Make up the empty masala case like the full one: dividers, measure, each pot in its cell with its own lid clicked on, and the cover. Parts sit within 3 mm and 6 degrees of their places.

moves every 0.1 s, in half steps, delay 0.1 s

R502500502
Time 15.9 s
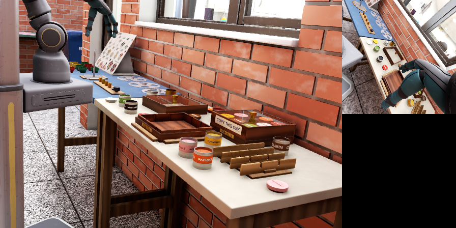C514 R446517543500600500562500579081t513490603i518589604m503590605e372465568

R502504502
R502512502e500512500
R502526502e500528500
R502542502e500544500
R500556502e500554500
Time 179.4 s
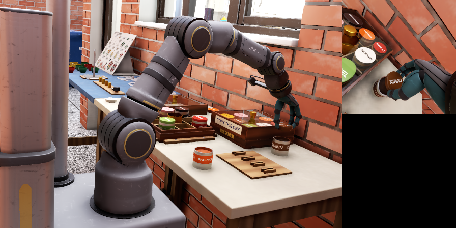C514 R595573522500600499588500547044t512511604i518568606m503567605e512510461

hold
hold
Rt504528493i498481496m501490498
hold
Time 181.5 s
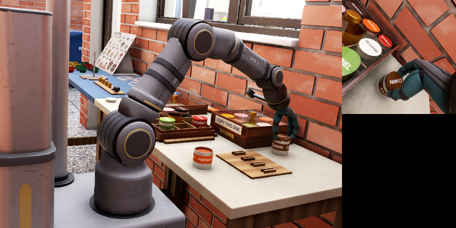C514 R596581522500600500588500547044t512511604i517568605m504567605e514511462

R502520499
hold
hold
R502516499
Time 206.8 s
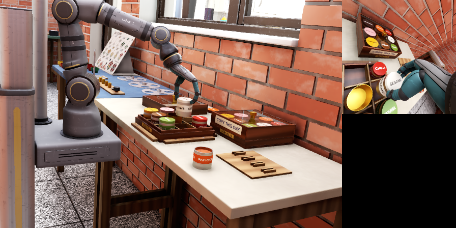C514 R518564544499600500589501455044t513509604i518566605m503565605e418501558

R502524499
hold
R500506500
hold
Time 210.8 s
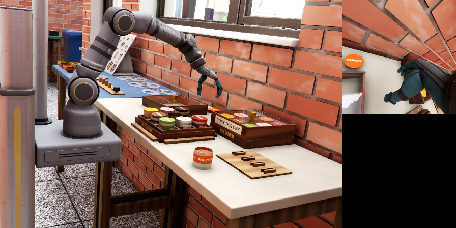C514 R545570615500600500597500476062t513502605i518576606m503576605e457506570

R548520627502486499500
R543528618502488499500
R534542592502490499500
R525550564
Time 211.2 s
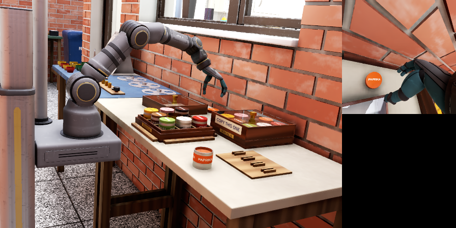C514 R553574637499600500599501484062t513502605i518576606m503576605e472519583

R515548534
R506536515502498499500
hold
R500510500
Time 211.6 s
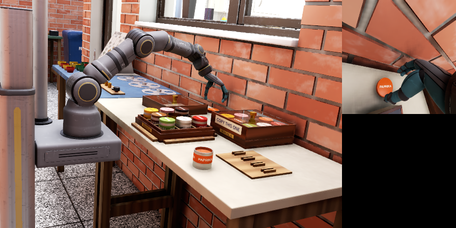C514 R555580641500600500599500485062t513502605i518576606m503576605e474524587

hold
hold
hold
R500520497
R501542494
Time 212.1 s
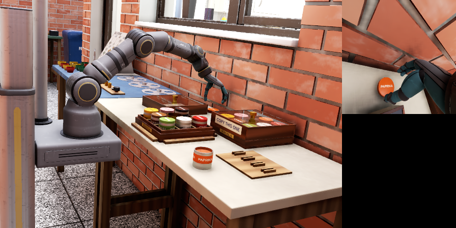C514 R555581641500600500599500486062t513502605i518576606m503576605e474524587

R501560494
R499560496
R499542498
hold
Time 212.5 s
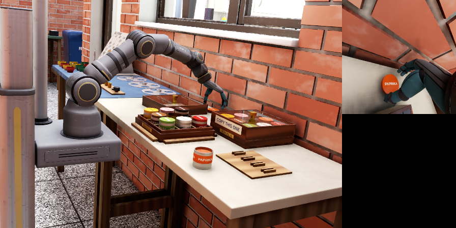C514 R555589641500600500599500486062t513502605i518576606m503576605e475525587

hold
R502502499
hold
hold
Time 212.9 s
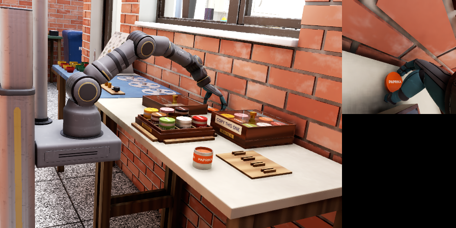C514 R555592641500600500599500486062t513502605i518576606m503576605e475525587

Rt500505500i500496500m500495500
hold
Rt500505500i500496500m500495500
Rt500505500i500496500m500495500
Ri500496500m500495500
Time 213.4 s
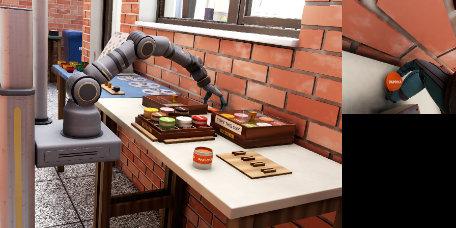C514 R555592641500600500599500486054t513506605i518573606m503572605e475525587

Rt500504500i500496500m500495500
Rt500499500i500496500m500495500
Rt500505500i500497500m500499500
Rt500517498i500492499m500496499
Rt501528495i500486498m501494498
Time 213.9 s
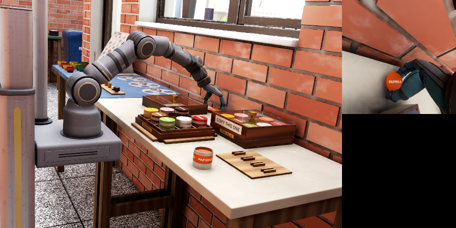C514 R555592641500600500599500486047t513507605i518568606m503566606e475525587

R499494498t502528494i500484497m501491498
R499482498t502529493i499481496m501488497
R499462498m500488497e500492490
R502438499
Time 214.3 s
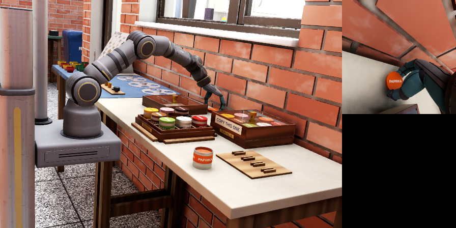C514 R555591641500600500599500486044t513511604i518568605m504567605e475525587

R500418490
R497406472
R491410442
R486426408500502500500
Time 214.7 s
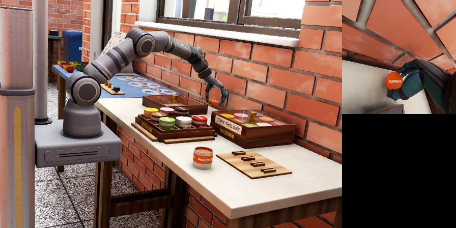C514 R555580640500600500599500486044t513511605i518568605m503567605e474522585

R483448380
R479464363
R478476354
R477482350498502501500
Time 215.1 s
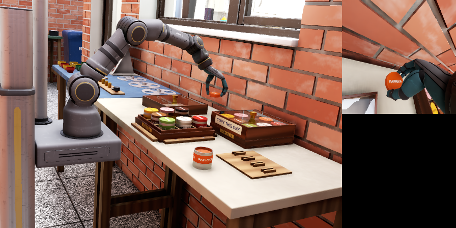C514 R552570624500600501599500485044t513511605i518568605m503567605e466512574

R477488347
R477490347
R477492347498504501500
R477494347
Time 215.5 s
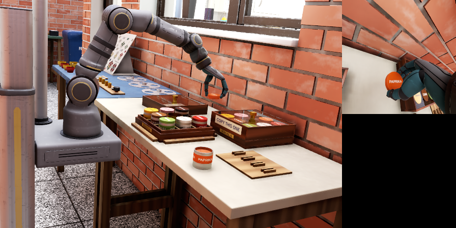C514 R549568600500600500599500484044t513511605i518568605m503567605e454504565

R477496347
R477498347
R477498347500502500500t503529493
R479498348
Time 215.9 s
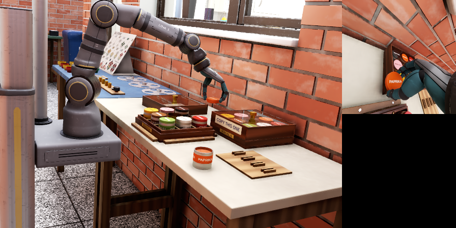C514 R545567575500600500599500483044t513511605i518568605m503566605e444501560

R479498348500502500500
R479500348
R477500347498502501500
R477500347498502501500
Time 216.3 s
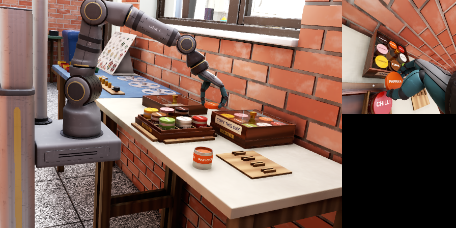C514 R541567551500600501598500482044t513511605i518568605m503566605e439500558

R477502347498504501500
R479502348
R479504348
R479504348
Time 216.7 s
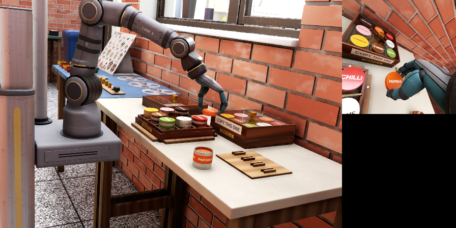C514 R538567527500600500598500480044t513511605i518568605m503566605e440500555

R477508347
R477508350499502498500
R478512354e536520441
R479514366e532524439
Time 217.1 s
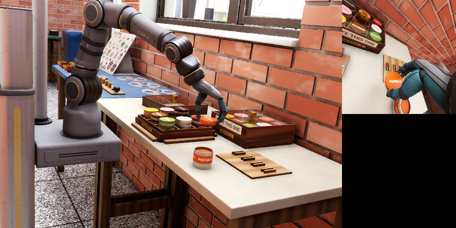C514 R534568500500600500598500480044t513511605i518568605m503566605e447503547

R483520388e527524442
R487528420498502501500
R493528450
R498524477
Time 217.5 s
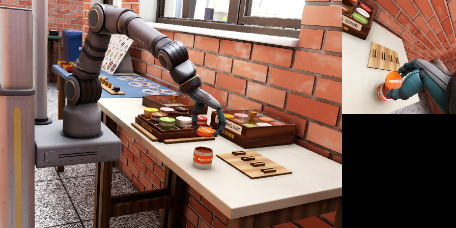C514 R531571484500600500598500479044t513511605i518568605m503566605e451505540

R500516490
hold
R501504502
hold
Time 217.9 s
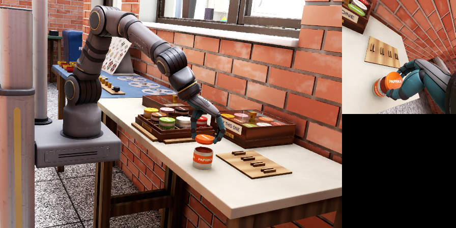C514 R531574481500600500598500479044t513511605i518568605m503566605e452507538

hold
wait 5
R500498503
hold
hold
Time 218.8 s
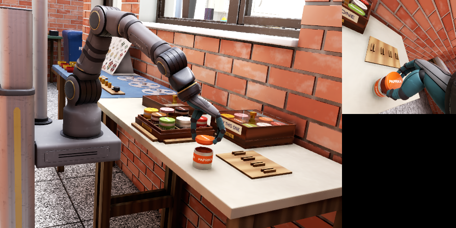C514 R531575481500600500598500479044t513511605i518568605m503566605e452507538

R501500502
hold
R503502500
R503512500
R501522502
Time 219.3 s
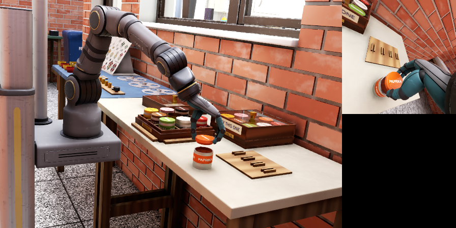C514 R531575481500600500598500479044t513511605i518568605m503566605e452506538

R501530502
R501530502
R501526502
R501520502
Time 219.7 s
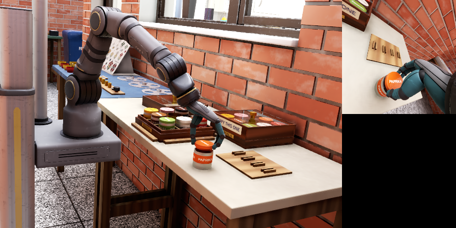C514 R531579481500600500598500479044t513511605i518568605m503566605e453507537

R501514502502500499500
hold
R500502500
Rt501529493m501489498
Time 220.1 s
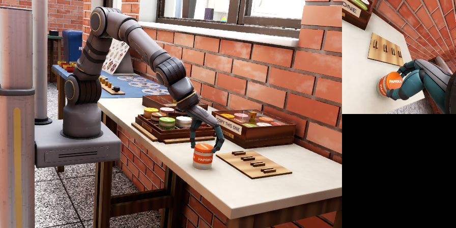C514 R531581482500600500598500479044t513511605i518568605m503566605e453507537

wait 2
R500508500
R500514500
R500518500
R500520500
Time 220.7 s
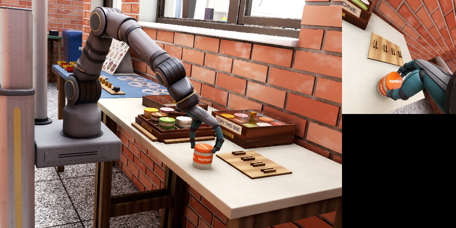C514 R531581482500600500598500479044t513511605i518568605m503566605e453507537

hold
hold
hold
R501508502
R501498502
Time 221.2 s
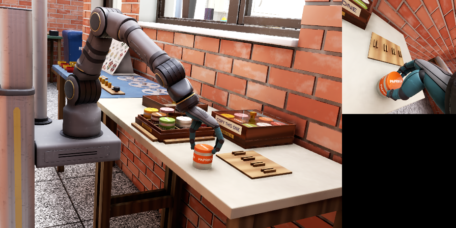C514 R531582481501600500598499478044t513511605i518568605m503566605e453508536

R501488502
R501474502
R500450507
R499424516
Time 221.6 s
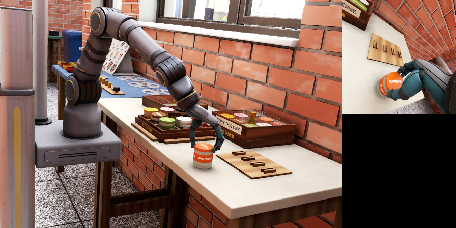C514 R531580482500600500598500478044t513511605i518567605m503566606e453507537

R498408544
R495402574
R494414605
R491432624
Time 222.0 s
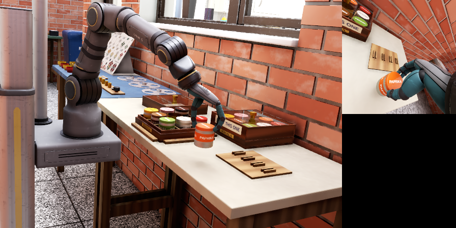C514 R530564491500600500598500479044t513511605i518567605m503566606e447503545

R490452640
R491468647
R490480650
R490488650
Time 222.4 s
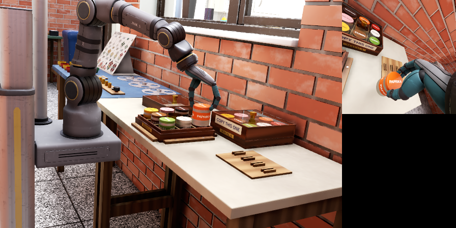C514 R529558510501600500598500478044t513511605i518567605m503566606e439500554

R490496653
R490500653
R490502653
R490506650e459506538
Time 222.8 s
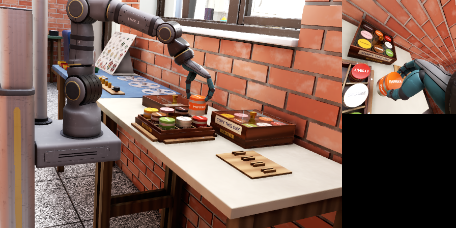C514 R527557534500600500598500478044t513511605i518567605m503566606e428499562

R491510644
R493516633
R493532608
R496544581
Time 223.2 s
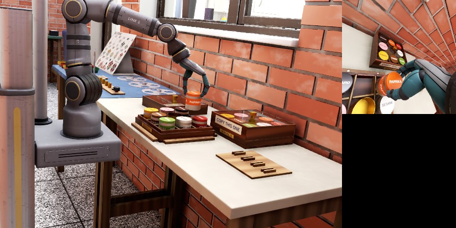C514 R526559557500600500598500478044t513511605i518567605m503566606e423500567

R498552547
R500548523
R500538507
R501524502500498500500
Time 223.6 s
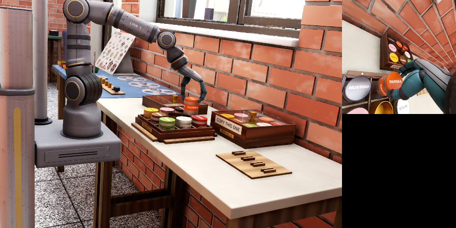C514 R525568565500600500598500478044t513511605i518567605m503566606e423500568

hold
Rt503529493i499482497m501489497
hold
hold
